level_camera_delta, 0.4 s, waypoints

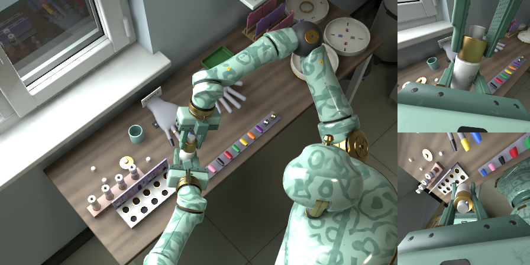R -67 1218 635, -26 91 -32, 93 33 19, 38. L -85 1279 634, -9 36 93, 96 27 -1, 41. Base. Camera 2164, -3 88 48, 100 4 0

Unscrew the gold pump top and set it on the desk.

R499499500526407532490 L506501499492528492490 B500500500
